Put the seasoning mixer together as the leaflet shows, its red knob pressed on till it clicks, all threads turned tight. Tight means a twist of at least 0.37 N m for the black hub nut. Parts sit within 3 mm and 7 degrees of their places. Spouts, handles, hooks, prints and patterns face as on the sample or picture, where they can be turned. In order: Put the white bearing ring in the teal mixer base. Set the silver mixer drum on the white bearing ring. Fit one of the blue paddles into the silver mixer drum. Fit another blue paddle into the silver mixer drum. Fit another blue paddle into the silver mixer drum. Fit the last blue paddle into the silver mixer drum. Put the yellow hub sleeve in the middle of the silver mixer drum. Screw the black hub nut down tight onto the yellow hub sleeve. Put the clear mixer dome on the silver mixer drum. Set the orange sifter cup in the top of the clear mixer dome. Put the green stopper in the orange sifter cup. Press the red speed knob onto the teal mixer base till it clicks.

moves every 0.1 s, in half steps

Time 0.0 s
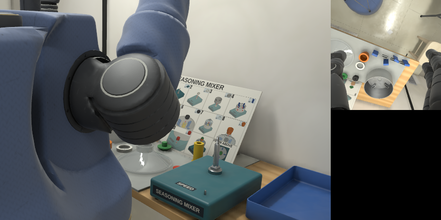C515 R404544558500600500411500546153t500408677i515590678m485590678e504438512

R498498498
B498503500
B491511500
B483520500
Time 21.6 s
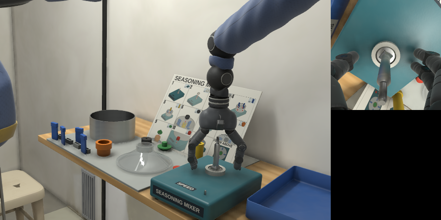C515 R542603511503600500401503512109t500434677i515565678m485565678e568468420

R475454526
R456458551500502500500
R437472576e481486586
R424482591498504500500e472490611
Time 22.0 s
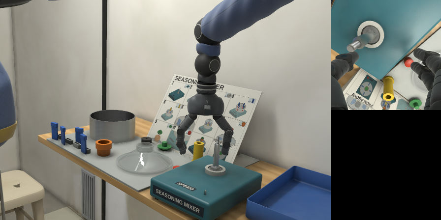C515 R532595524503600500401503513109t500434677i515565678m485565678e566465431

R419488596e466496614
R419490596500502500500e465504606
R421490594502502502500e459502601
R422490591502504502500
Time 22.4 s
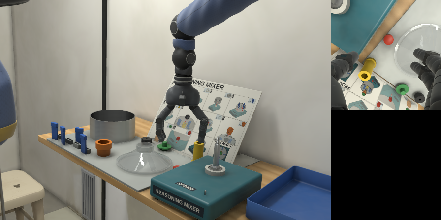C515 R515594546503600499401503515109t500434677i515565678m485565678e558464455

R419490594
R419490596
R419492596500502500500e439506600
R421492594502504502500e435504595
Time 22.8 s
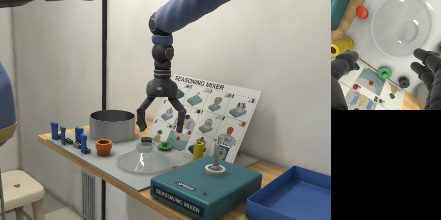C515 R498592567502600499402502517109t500434677i515565678m485565678e545465478

R421490596502504502500
R423490593
R421490594502502500500
R421490594502504500500e417510585
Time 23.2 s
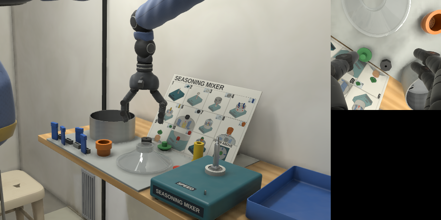C515 R481591588501600499402501520109t500434677i515565678m485565678e529466497

R419490594e412510581
R421490596502502500500e409510576
R421492594502502502500e400514576
R423494593502504500500
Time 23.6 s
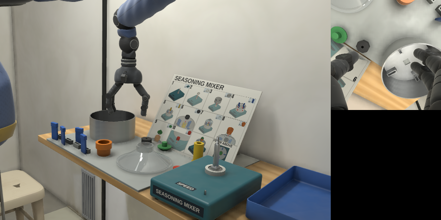C515 R464590609500600499402500522109t500434677i515565678m485565678e509467515

R421500594
R429518584502502500500
R445534566
R464540541
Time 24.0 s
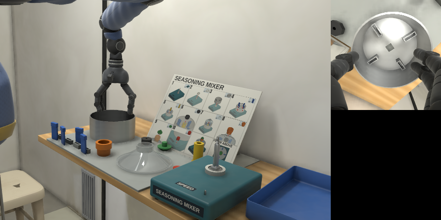C515 R450595626500600498403500523109t500434677i515565678m485565678e485474528

R483536516504500499500
R497522503
hold
hold
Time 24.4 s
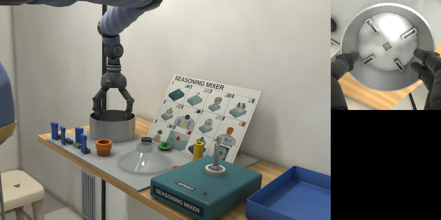C515 R450599628500600500403500524109t500434677i515565678m485565678e482478529

R498498498
hold
R498508498
R498524498
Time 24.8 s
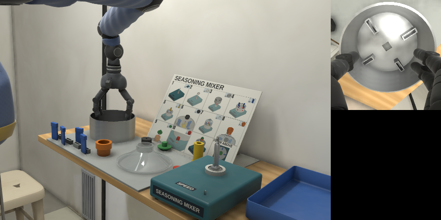C515 R449601628500600500403500524109t500434677i515565678m485565678e482479529

R498536498
R498542498
R500538498
R498528498
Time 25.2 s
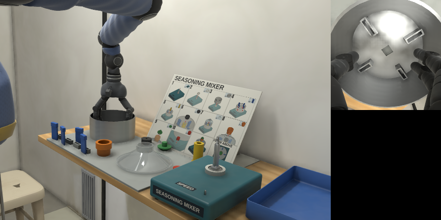C515 R450610628500600500403500524109t500434677i515565678m485565678e480485530

R498512498
hold
hold
hold
hold
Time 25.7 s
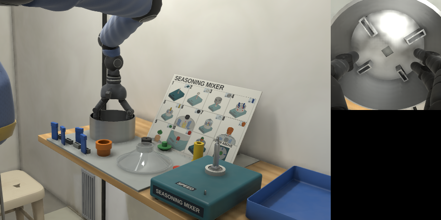C515 R450611628500600500403500524109t500434677i515565678m485565678e480486530

Rt500495500i500505500m500505500
Rt500486500i500514500m500514500
Rt500482501i500520500m500516501
Rt500487501m500516500
Rt500492500i500509500m500510500
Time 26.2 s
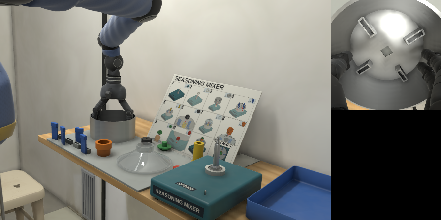C515 R449611628500600500403500523139t500420678i515581679m485581679e480486530

Rt500490498i500506499
Rt500486496i500506499m500504499
Rt500487495i500506498m500505498
Rt500486494i500508497
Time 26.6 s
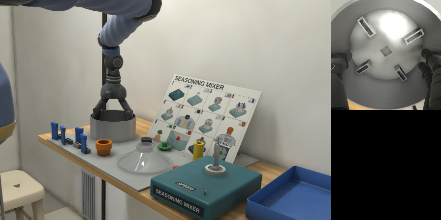C515 R449611628500600500403500523140t500419679i515581680m485582680e480486530

Rt500485494m500508497
Rt500484494i500511496m500509497
Rt500484493i500512495m500511496
Rt500484493i500513495m500512496
Ri500514494m500513495
Rt500483493i500516494m500514495
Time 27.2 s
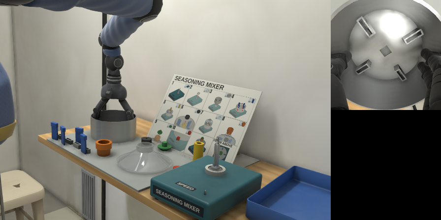C515 R450611628500600500403500524140t500418678i515581680m485581680e480486530

Ri500517493m500515494
Ri500518493m500516494
Ri500519492m500517493
Ri500520492m500518493
Ri500521491m500519492
Ri500522491
Ri500522490m500520491
Ri500523490m500521491
Rt500481492i500524489
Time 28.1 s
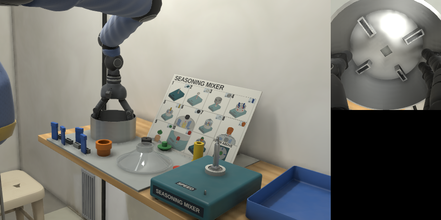C515 R450611628501600500403501524140t500420679i515582680m485582679e480486530

Ri500524489m500522490
R498496498t500480492i500525489e489500505
R498490498m500522490
R498478498t500478491i500525488m500523489
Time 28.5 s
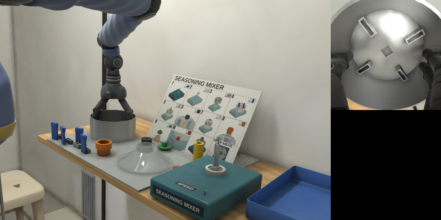C515 R450611628501600500403501524140t500421679i515583679m485584679e479485530

R501460496i500525488
R506444488t500477490i500525488m500523490
R517436474500498500500t500476490i500526488m500523490
R530434458500496500500t500475490
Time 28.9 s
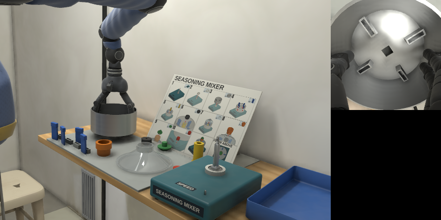C515 R451601625501600500403501523139t500423679i515584679m485585678e486478528

R544438443500494502500t500474489m500523489
R552448429498494502500t500473489i500526488e580456455
R558456423498492500500i500527487e583460448
R560460421498492500500t500472488m500524489e582468445
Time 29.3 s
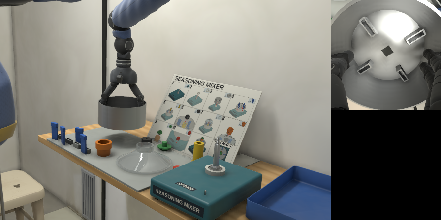C515 R463590611501600501402500518140t500423679i515584679m485585678e505468517

R560466421498492500500t500472488
R560468421498492500500t500471488
R562466420498492500500t500471487i500528487m500525489
R562466420498492500500t500470487
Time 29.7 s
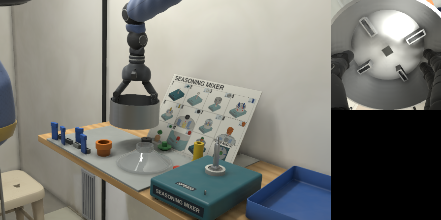C515 R477584594500600501401500512140t500423679i515584679m485585679e524462502

R561466418498492500500t500470486i500529486m500525488e563472432
R561468418498492500500t500469486
R561466418498492500500m500526487
R560468419498492500500t500468486i500530485
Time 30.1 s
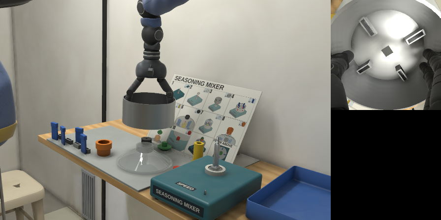C515 R491578576500600501400500505139t500422679i515584679m485584679e538456485

R560468421498492500500i500531484m500527487e552480423
R560468421498492500500t500468485e548478421
R562466420498494500500t500468485m500528487
R562466420498494498500i500532484
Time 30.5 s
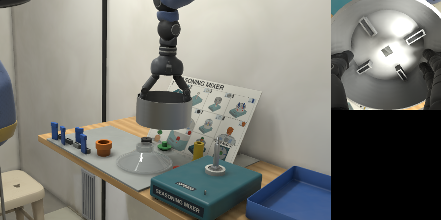C515 R504572559500600501400500499140t500422679i515584679m485584679e550451466

R562466420498492498500i500533483m500529486e534464416
R560466421500492500500t500467485e528452414
R558464421500492500500t500467484m500529485e529466409
R561466418498492500500t500466484i500534482m500530485e530486407
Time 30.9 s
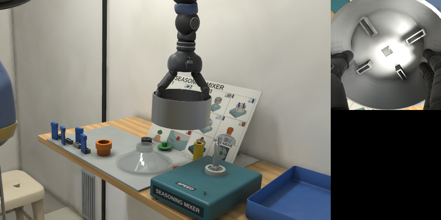C515 R518566541500600501400500493140t500422679i515584679m485584679e557444447

R562466420498492500500e528496407
R560468423498492498500i500535481m500531484e525498410
R558470423498494498500t500466483e522500409
R557472426500494498500i500536481e519504410
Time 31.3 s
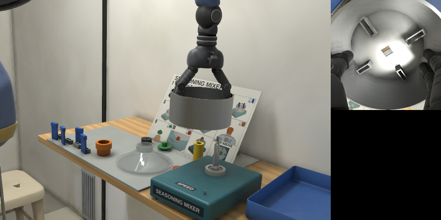C515 R532560524500600500401500487140t500422679i515584679m485584679e563443425

R547482436500494500500t500465483m500532484
R538494448498496500500i500536480m500532483
R528510463498496498500i500537480
R517520478m500533483
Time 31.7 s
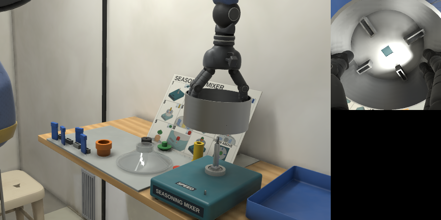C515 R542560512500600500402500483139t500423679i515584679m485584679e566445411

R506518488i500538479m500533483
R499512496
Rm500534482
Ri500539478
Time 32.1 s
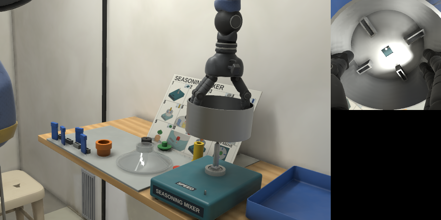C515 R543564511500600500402500482139t500423679i515584679m485584679e566448411

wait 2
R498494498i500540478m500535482
Rm500535481
Ri500540477
Ri500540477m500535481
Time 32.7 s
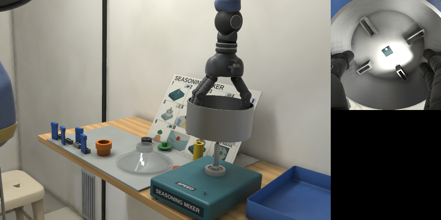C515 R543564511500600500402500482139t500423679i515584679m485585679e566448411

R498500498i500541477
R500510500502500498500i500541477m500536481
R500524500i500541476e503512503
R498534498i500541475m500536480e503514505
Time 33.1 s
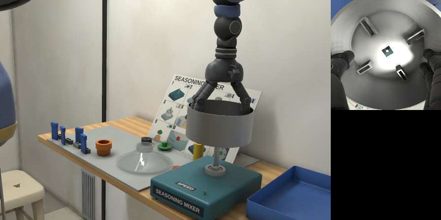C515 R543569511501600500402501482139t500424679i515585679m485585679e566449411

R496542501t500463482i500541475e504518507
R496548499i500542475m500536480e504524509
R496548499t500462482e504526509
R498548498i500542475m500537479e504526509
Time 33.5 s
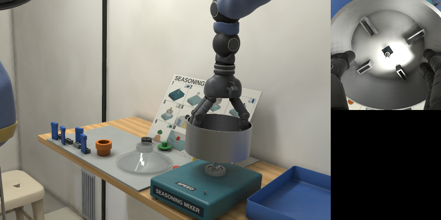C515 R543581511501600500402501483137t500425679i515585679m485585679e567453414

R498542498t500460482e504524507
R496534499i500543474e503522505
R496522499e501516506
R495514497t500460482
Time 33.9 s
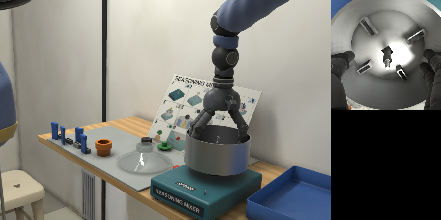C515 R543589511501600500402501482138t500425679i515585679m485585679e567457416

R498502498m500538479
Ri500544474
Rt500461481i500544473
Rm500538478
R496494501
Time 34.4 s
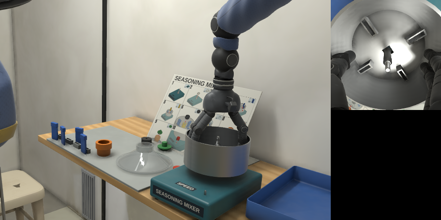C515 R544590511501600501402501482137t500426679i515586678m485586679e568458416

R496498501t500458480m500537478
R498502500502500498500e503516495
R498504500e505524493
R498504498e505526493
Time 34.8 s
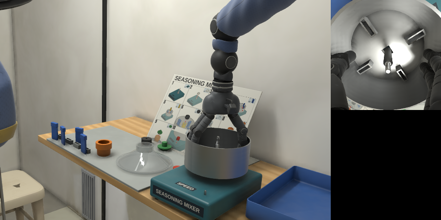C515 R544592511502600501402502482135t500427679i515584679m485585679e568460416

R498504498t500456481m500539478e503522497
R498504498t500456480i500545472
R498506498t500456480
R496504501m500539477
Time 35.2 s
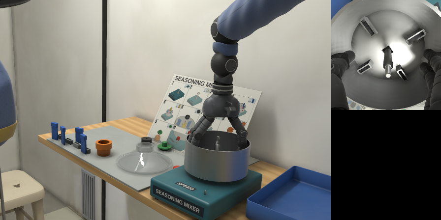C515 R544594511502600501402502482138t500425679i515585678m485585678e568463416

R496502501
hold
Rt500460480m500540477
Ri500544473
R496502499t500461480
Rt500460480
hold
Rt500473490i500524488m500521490
R496500499t500496496i500496498m500495498
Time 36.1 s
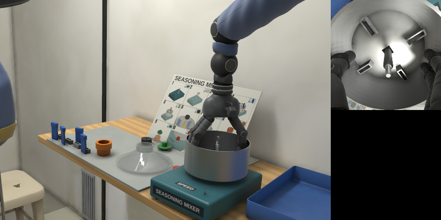C515 R544594511502600501402502482137t500426679i515585678m485585678e568463416

R496498499t500501497i500490499m500490499
R498496498t500503498i500488500m500488500
Rt500504500i500486501m500486501
Rt500504500i500486501m500486501
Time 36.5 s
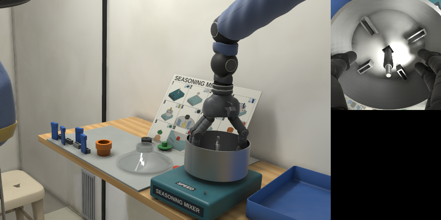C515 R544594511502600501402502482118t500430677i515570678m485571678e568463416

R496496499t500504500i500487501m500487501
R496496499t500504500i500488500m500488500
Rt500505500i500488500m500488500
Rt500507500i500489500m500489500
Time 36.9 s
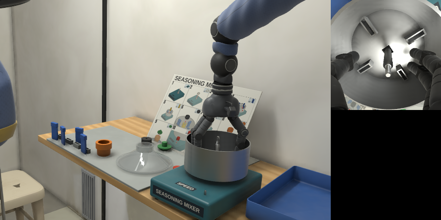C515 R544593511502600501402502482098t500435677i515555678m485555678e568463416

R498494498t500508500i500488500m500488500
R498484498t500509500i500488500m500488500
R496470499t500509500i500488500m500488500
R496444501t500509500i500488500m500488500
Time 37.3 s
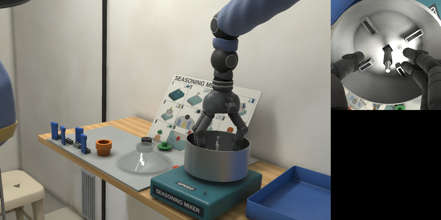C515 R544589511502600501402502482073t500446677i515541678m485542678e568462415

R496420501t500510500i500488500m500488500e497470486
R488416503500498500500t500511500i500488500m500488500e494464493
R477426509500496500500t500512500i500488500m500488500
R451454528500490502500t500512500i500494500m500495500
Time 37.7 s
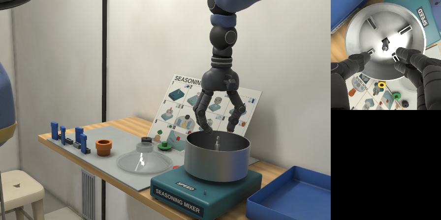C515 R541573513502600502402503480046t500459677i515527678m485528678e568455413

R426478545501484504500t500513500i500495500m500494500
R404498557501480506500t500513500m500497500e488492573
R395506561503480505500t500505499i500494499m500494499e485494579
R390510560505478505500t500515495i500486496m500486496e483502580
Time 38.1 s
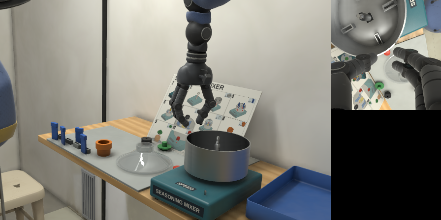C515 R520573526498600504406500466029t500472677i515522678m485522678e565452428

R390510558505478505500t500504499i500498499m500498499e481506580
R390510560507478505500t500511497i500495498m500495498e476506583
R393510561507478505500t500496502i500507502m500507502e475512581
R391512562505478505500e473516582
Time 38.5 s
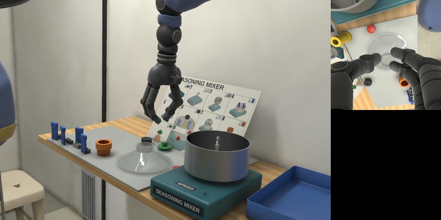C515 R497576539495600507413499451018t500479675i515519677m485519677e559453448

R393512561505478505500i500506502e468512583
R390512560507478505500t500498501e463512582
R392508559507478505500e462514578
R394510559507478505500e460518577
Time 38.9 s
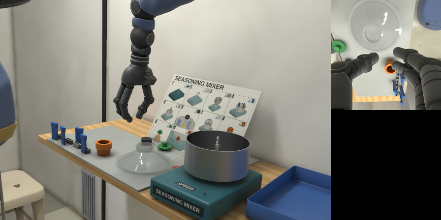C515 R473579553490599509423498437026t500475676i515523678m485523678e550454468

R393510561509478504500e458518575
R391510562509478504500e452520577
R391510562509478504500e447518575
R393512561509478504500e446520572
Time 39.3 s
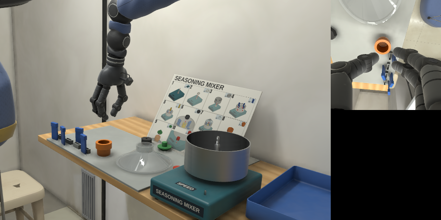C515 R450582567486598513435501424026t500475676i515523678m485523678e538457486

R391510562509478504500e441524573
R392512559509480502500e436526572
R393510561509480502500e433522568
R393512561509478502500e433522564
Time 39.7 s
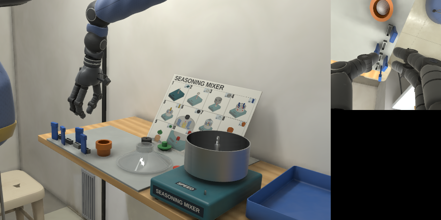C515 R427585580482597515448504415026t500475676i515523678m485523678e522461503

R396516558511480502500e430522561
R405526552511482502500
R425534542509486502500
R454534525504490501500
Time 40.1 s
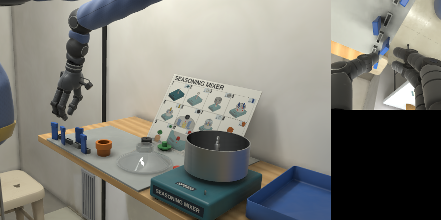C515 R408592591479596518459508409026t500475676i515523678m485523678e508467515

R482528510502496502500
R494516501
hold
R498498498502500500500
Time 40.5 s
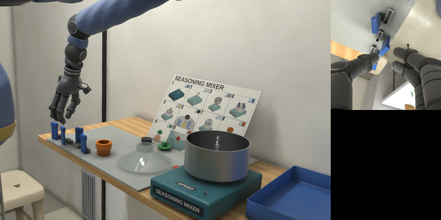C515 R407595592478596519460508409026t500475676i515523678m485523678e506470517

hold
R498500500
R500512502501502496500
R502528502501504494500
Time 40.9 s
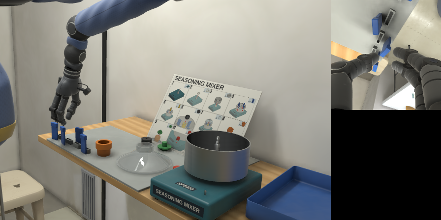C515 R407597592480596519459510409026t500475676i515523678m485523678e505470517

R500540502501504496500
R500544502502504498500e488528509
R500538500500502498500
R498526498
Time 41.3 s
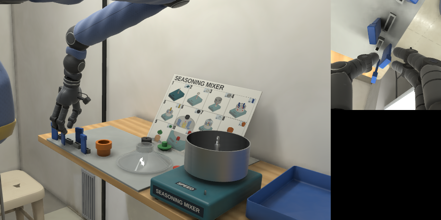C515 R408606593482596519457510410026t500475676i515523678m485523678e503475519

R495512497
R498500498
hold
hold
Rt500507500i500506500m500495501
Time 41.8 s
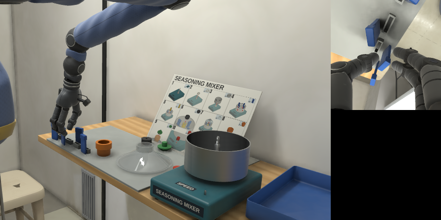C515 R408607593482596520457510410026t500475676i515523678m485523678e502477519

Rt500505502
Rt500505501i500506499m500495500
Rt500507500i500506500m500493499
Rt500508499i500507500m500493499
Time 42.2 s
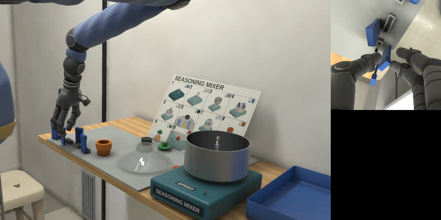C515 R408607593482596520457510410020t500482678i515530678m485517678e502477519

Ri500508500m500493499
Rt500504499m500493498
Rt500506498i500504500m500492497
Rt500508498m500491497
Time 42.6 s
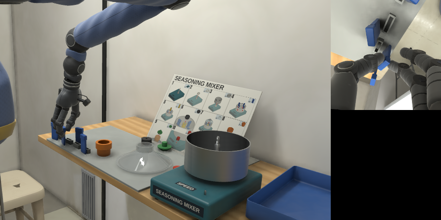C515 R408607593482596520457510410018t500486677i515538678m485514678e502476519

Rt500510497m500490496
Rt500511496
Rt500511495
R498496498m500490496
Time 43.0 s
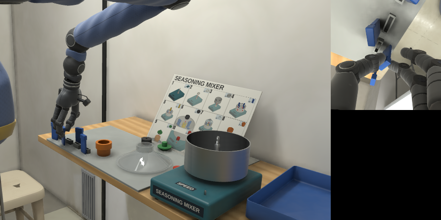C515 R408607593482596520457510410016t500488677i515538678m485515679e502476519

R496484499
R498468498
R503440495
R514414491
